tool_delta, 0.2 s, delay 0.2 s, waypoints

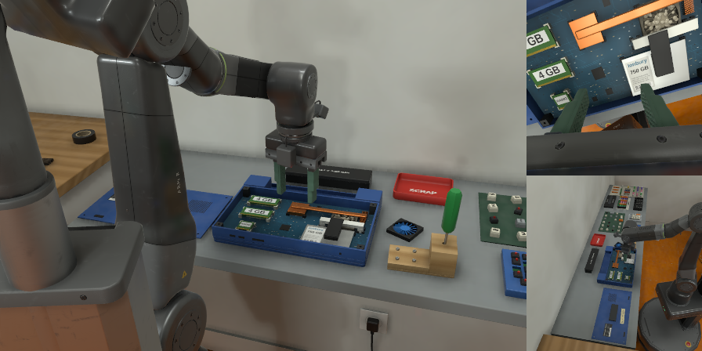R 40 504 866, 0 100 1, 83 1 -55, 60. Base. Camera 1438, -3 47 88, 100 5 0

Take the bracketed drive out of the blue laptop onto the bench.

R510563500500500473500 B500500500
